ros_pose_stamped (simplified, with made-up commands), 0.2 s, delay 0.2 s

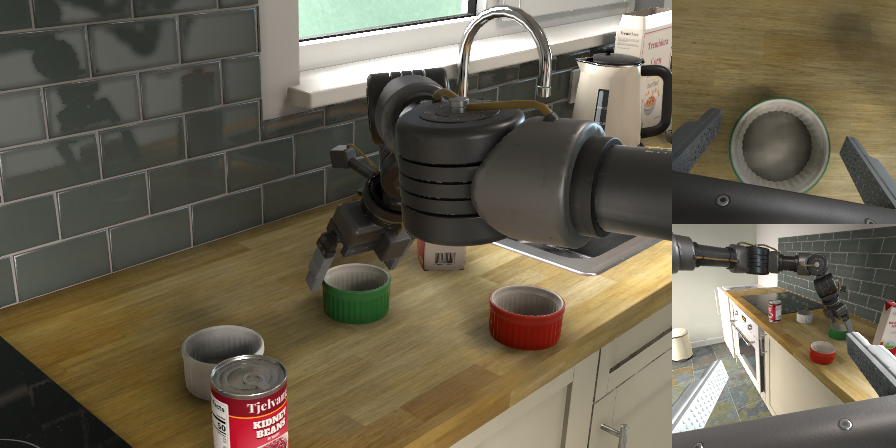R 454 -94 255, 2 100 -7, 97 0 26, 110. L 728 485 55, 50 17 -85, 31 -95 0, 110. Camera -231 764 508, 90 -24 -36, -26 -97 0
right_pose: {position: {x: 0.4538, y: -0.0943, z: 0.2551}, orientation: {x: -0.451, y: -0.576, z: -0.546, w: 0.408}}
right_gripper: {position: 0.1100}
left_pose: {position: {x: 0.7279, y: 0.4853, z: 0.0555}, orientation: {x: -0.949, y: -0.153, z: -0.273, w: 0.045}}
left_gripper: {position: 0.1099}

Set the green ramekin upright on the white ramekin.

right_pose: {position: {x: 0.4537, y: -0.0943, z: 0.2551}, orientation: {x: -0.451, y: -0.576, z: -0.546, w: 0.408}}
left_pose: {position: {x: 0.7320, y: 0.4865, z: 0.0362}, orientation: {x: -0.949, y: -0.153, z: -0.273, w: 0.045}}
